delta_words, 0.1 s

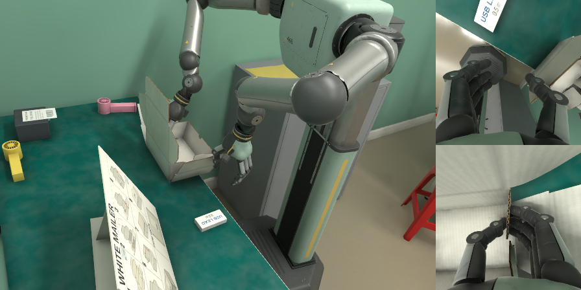R -136 769 1145, -47 85 -24, -46 0 89, 0, tips 0 -8 144, 23 10 146, 0 8 146, -23 6 146. L 114 702 871, -15 98 9, -84 -17 52, 61, tips 0 40 145, 23 -38 147, 0 -38 147, -23 -38 147. Base. Camera 1622, 7 57 82, 99 -12 0

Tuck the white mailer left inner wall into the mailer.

R left 1 down 7 tipright 1t500514494i500491497m500492497r500493497 L left 15 up 14 away 25 tipleft 1 close 1t500500500i500501500m500500500r500501500 B500500500
